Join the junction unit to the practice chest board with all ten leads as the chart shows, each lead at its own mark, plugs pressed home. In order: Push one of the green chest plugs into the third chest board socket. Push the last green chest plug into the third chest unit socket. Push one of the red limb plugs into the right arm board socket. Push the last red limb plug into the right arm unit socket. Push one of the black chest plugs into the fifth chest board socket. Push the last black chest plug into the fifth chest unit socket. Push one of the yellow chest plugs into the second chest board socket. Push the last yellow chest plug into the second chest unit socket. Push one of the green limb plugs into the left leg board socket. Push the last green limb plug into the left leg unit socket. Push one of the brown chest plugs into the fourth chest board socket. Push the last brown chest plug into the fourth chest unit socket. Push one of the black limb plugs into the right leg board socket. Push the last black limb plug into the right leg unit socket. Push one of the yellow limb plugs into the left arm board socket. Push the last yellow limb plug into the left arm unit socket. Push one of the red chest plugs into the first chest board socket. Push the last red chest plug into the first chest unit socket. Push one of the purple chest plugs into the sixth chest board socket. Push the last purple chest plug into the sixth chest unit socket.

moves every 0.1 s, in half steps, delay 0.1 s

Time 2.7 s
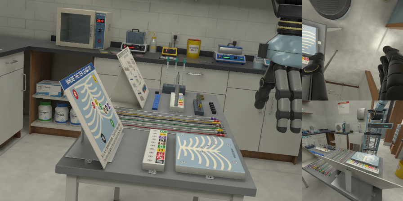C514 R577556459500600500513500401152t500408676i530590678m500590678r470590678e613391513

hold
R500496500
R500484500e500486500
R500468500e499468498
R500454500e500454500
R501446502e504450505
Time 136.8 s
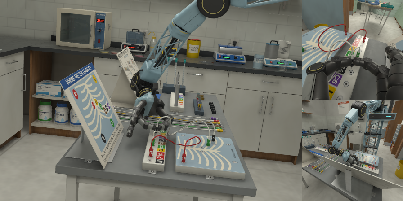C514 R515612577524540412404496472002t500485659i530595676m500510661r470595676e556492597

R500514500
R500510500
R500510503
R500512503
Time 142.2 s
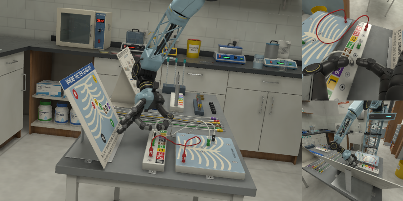C514 R514613580522563425404501473016t500479657i530624657m500518660r470624658e550476585

hold
Rt500503500m500498500
Rt500505500m500496500
hold
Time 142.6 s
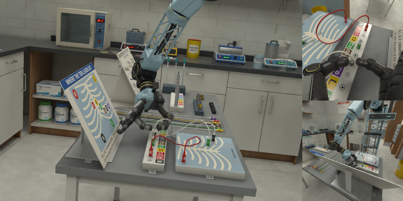C514 R514613580522563425404501473014t500480657i530624657m500517660r470624658e550476585

Rt500504500m500496500
Rt500503500m500496500
Rt500503500m500496500
Rt500504500m500496500
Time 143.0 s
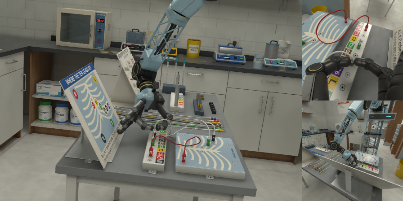C514 R514613580522563425404501473005t500484658i530624657m500513660r470624658e550477585

Rt500504500m500496500
Rt500504500m500496500
Rt500504500m500495500
Rt500501499m500497499
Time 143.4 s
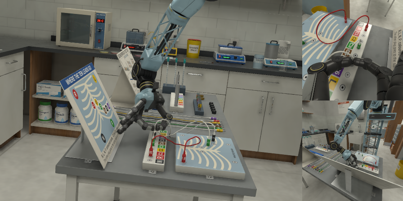C514 R514613580522563425404501473000t500487658i530624657m500510660r470624658e550476585

Rt500508494i500498502m500486491r500498502
Rt500515490i500494505m500477484r500494505
Rt500518488i500491508m500473480r500491508
Ri500492507r500491507
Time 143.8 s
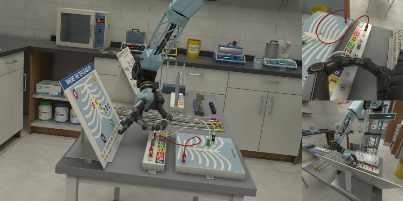C514 R514613580522563425404501473000t500488659i530621661m500510661r470620661e550476585

R499506498i500492506r500492506
R500510497i500493505r500494505
R500514497i500495504
R500518497
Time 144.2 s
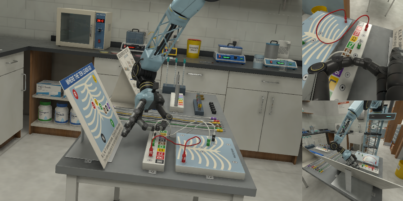C514 R514613580522563425404501473000t500488659i530608670m500510661r470609670e550477585

R500520497m500472480r500498501
R500522497r500496503
Ri500499500r500495503
R500522500
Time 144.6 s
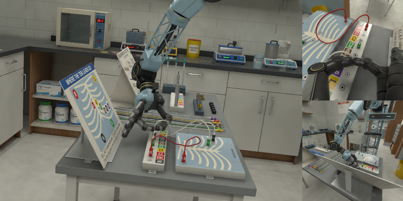C514 R514614580522563425404501473000t500487659i530608670m500510661r470607671e550478585

Ri500497501r500501499
R501518502i500494503r500499500
Rt500519487i500493504r500498501
Ri500493504r500496502
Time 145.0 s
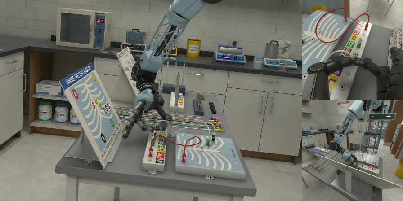C514 R514614581522563425404501473000t500487659i530603672m500510660r470604672e550478586

Ri500494503r500496502
hold
Rr500497501
R502512499t500514490i500505497m500478485r500503498
R502508499t500501497i500516490m500495494r500515491
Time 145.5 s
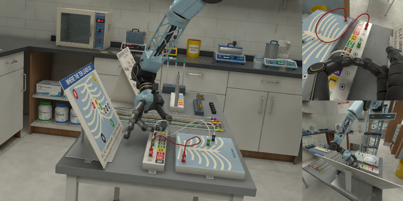C514 R514614581522563425404501473000t500487659i530597676m500510660r470599675e550479586

R502502499t500491499i500521486m500510499r500519488
R502492499t500488500i500519487m500514500r500518488
R500474500t500487501m500515502r500513489
R500458503t500493500i500507495m500507501r500508493
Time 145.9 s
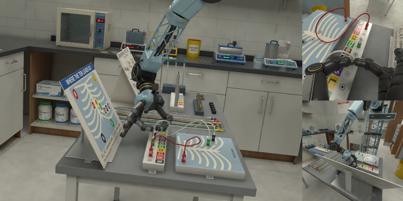C514 R514614581522563425404501473011t500481658i530616663m500516659r470617664e550478585

R493442515i500505496
R492430530500500500500t500500499m500499500
R508430541506512501500
R530444545512524503500t500501500i500501499
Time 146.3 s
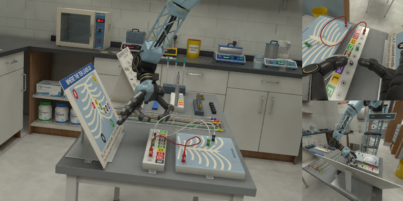C514 R513603583521563425404501473025t500475657i530624658m500523660r470624657e549468585

R546452543519534506500t500500501
R556460543522538506500
R565472544527544503500
R572484544527548500500
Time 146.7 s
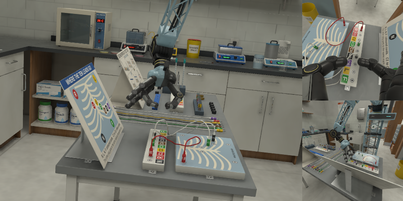C514 R520593592503572431400499495024t500475658i530624657m500522660r470624657e550447585

R579488547532554499500
R592496559536562496500
R609500571540570491500
R617506578538572484500
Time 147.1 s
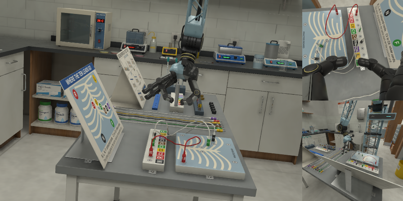C514 R535591603480585451405496532024t500475658i530625657m500522660r470624657e553429584

R615508579537572480500
R609512579535570477500e497492472
R608518577531570475500e490510470
R607526578527566473500e488526484
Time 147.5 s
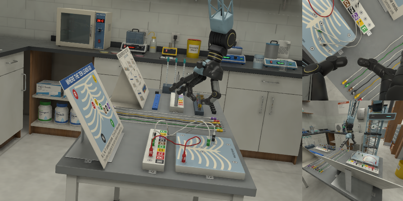C514 R559592620475596486432493573024t500475658i530625657m500522660r470624657e555422582

R598538577523560473500e488540501
R579560564516546478500e486562518
R557578548510532483500e484584522
R535580531506520488500
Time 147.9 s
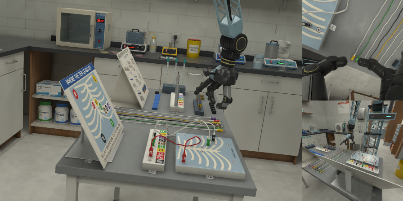C514 R579599635490599508466489593024t500475658i530625657m500522660r470624657e553430584

R521568522505512494500
R511546512
R506528505502502499500
R501514502
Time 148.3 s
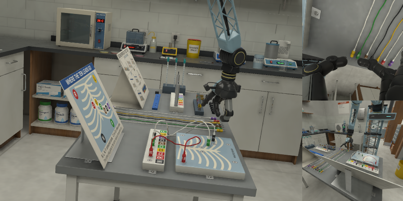C514 R585613640497599512475488596024t500475658i530625657m500522660r470624657e551444587

hold
hold
hold
R498508501500494500500
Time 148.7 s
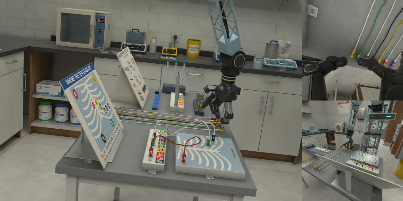C514 R586614640497599512475488596024t500475658i530625657m500522660r470624657e551445588

R498520501500490500500
R497538502500486500500
R498548504500486500500e491560484
R500546503
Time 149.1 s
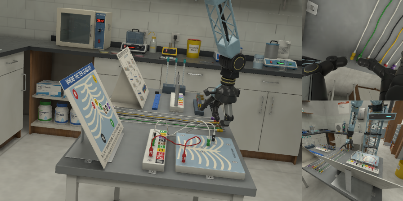C514 R585618640497599512470488594024t500475658i530625657m500522660r470624657e550450587

R500536500
R500526500501500502500
R502518499
R499508496
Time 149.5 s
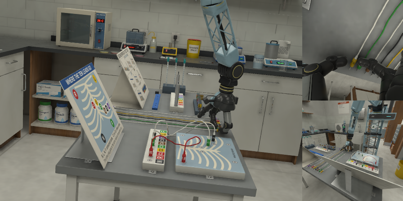C514 R585626641497599512466488593024t500475658i530625657m500522660r470624657e549459586

R497502490
R498502487
R499502486
hold
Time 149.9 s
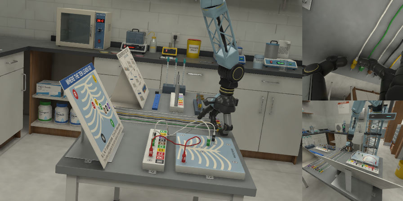C514 R585627639496599512466487593023t500476658i530625657m500522660r470624657e549460584

R500502497
R500502507
R501504512
R501504512
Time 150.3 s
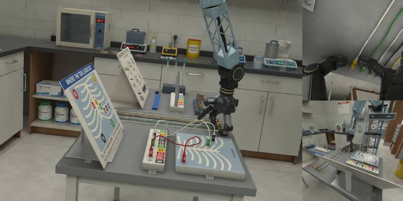C514 R585627639496599512466487593023t500476657i530625657m500522660r470624657e549460584

hold
hold
Rt500499502
hold
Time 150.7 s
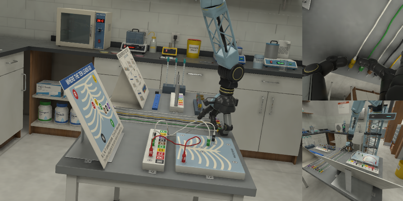C514 R585627640496599512466488593023t500476657i530625657m500522660r470624657e549460585

R500502503t500502501m500497500
R499504506t500504501m500495500
R501504509
R500504510t500503500m500495500
R500502507t500503500m500495500
Rt500502501m500495500
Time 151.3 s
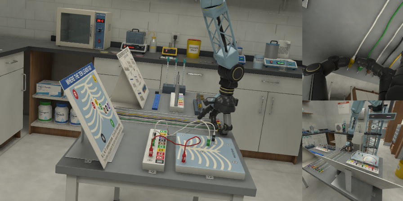C514 R585628641496599512466488593014t500480657i530625657m500517660r470624657e549460587

Rt500503501m500495500
Rt500503501m500499500
Rt500504498i500497503m500491495r500497503
Rt500510494i500494505m500482488r500493506
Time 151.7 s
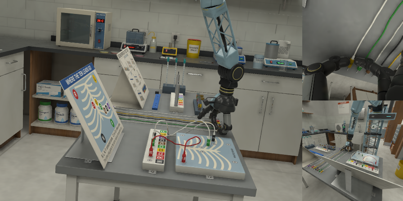C514 R585627641496599512466488593008t500482658i530625657m500513660r470624657e549460587

Rt500507495i500493506m500486491r500493506
Rt500508496i500492506m500487494r500492506
R500498500i500492506r500492506
R500494500t500508496i500492506m500486493r500492506e497498490
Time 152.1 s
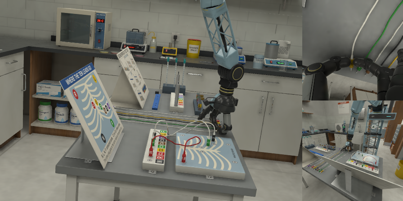C514 R585628641496599512466487593004t500484656i530618663m500511658r470617663e549460587

R500488500t500510495i500492505m500484491r500492505
R500478500t500511494i500493504m500483490r500495503
R500466500i500495503m500482490r500496502
R501450502t500512494i500497502m500481489r500497502
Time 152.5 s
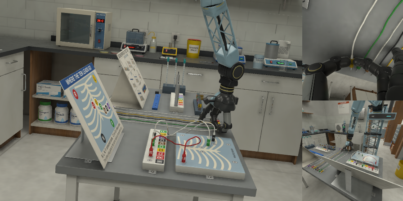C514 R585625641496599512466487593003t500484657i530607669m500511660r470608670e549459585

R500446500
R500452500t500513493i500497502m500480487r500497502e504452499
R500470500e503472498
Rt500513491i500497502m500479485r500497501
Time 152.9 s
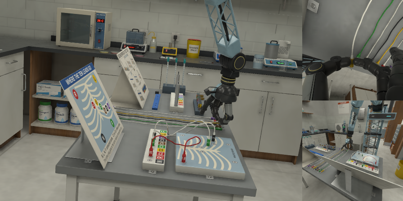C514 R585615641496599512466487593003t500484658i530604672m500510661r470605672e550449585

hold
R500500500t500514491i500497501m500477484r500497501
hold
R500498500t500515490i500497501m500476483r500497502
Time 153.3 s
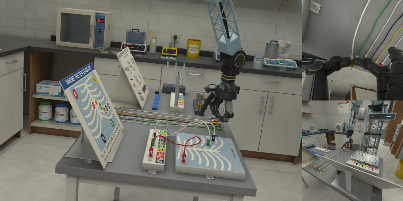C514 R585614641496599512466487593003t500484658i530600674m500510661r470601673e550447585

R502488499500494503500
R504476499498488507500i500498501m500475482r500497502
R507454500494476512500
R511432502490464517500t500516489i500497501m500474481r500497501e510464520
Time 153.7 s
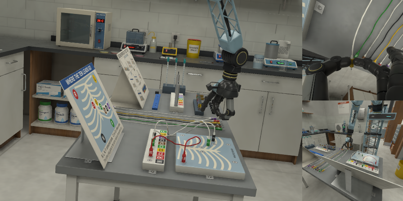C514 R585611641493599511461487591003t500484658i530598674m500510661r470598675e550446585

R512406503483450525500e519448543
R512386503478440531500e533432572
R512376503469434532500e545422596
R511376502465432530500e552424598
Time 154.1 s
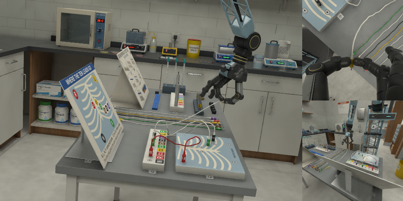C514 R587591641475597494433487573002t500485658i530595675m500510660r470595676e553436591

R504394485458438531500e552444595
R492422459451450531500i500499501r500499500e546476590
R476470426454472526500
R457518400466496518500
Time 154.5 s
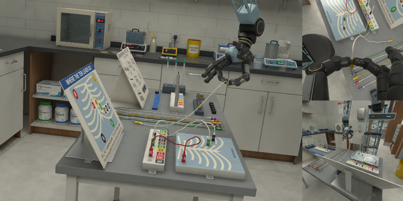C514 R586572635465583457412487546002t500485658i530595676m500510660r470595676e563424608

R444552380475512513500
R440558373481516511500
R441556375481516511500e478552484
R443554374484516512500e477556479
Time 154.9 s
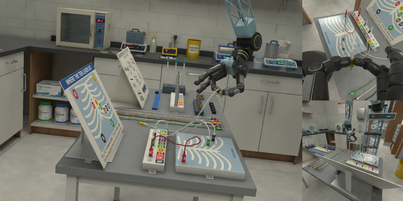C514 R575581611455572447416487553002t500485658i530594676m500510660r470594676e562431610

R441556372484516512500e477562479
R440556370485516513500e478566477
R443558378487514512500
R447558387488512511500
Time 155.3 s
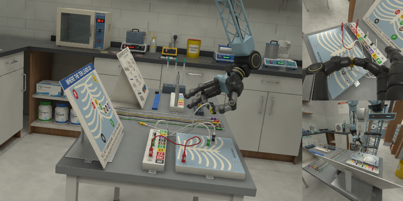C514 R563592586444562445423487563002t500485658i530594676m500510661r470594676e557442606

R454554403491510509500
R465550422494508505500
R476538443495506504500
R484526465
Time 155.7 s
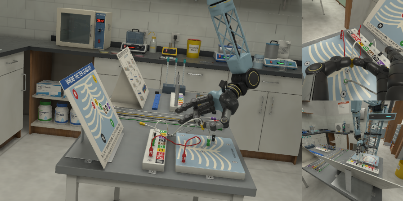C514 R554602568438556445428488568002t500485658i530594676m500510661r470594676e554455601

R491514481500502503500
hold
hold
hold
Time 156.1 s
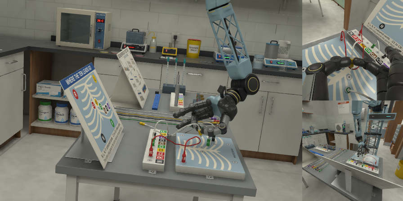C514 R553605565437555445429487569002t500485658i530594676m500510661r470594676e553460600

R506514505
R513530511
R514540512e503544508
R510540510e501542502
R504532505t500518489m500472480
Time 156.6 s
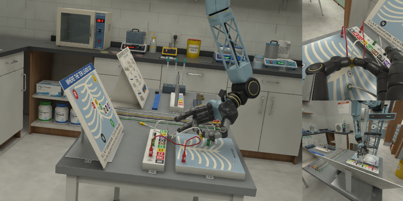C514 R555610566437555445429487569002t500485658i530594676m500510661r470594676e554465601

R501524502
R498512501
R502512499
R503508500
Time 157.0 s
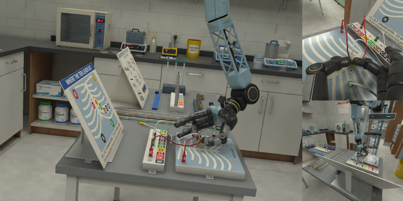C514 R555615567437555445429487569002t500485658i530594676m500510661r470594676e554470601

R504506502
R506504508
R509502509
R512502513
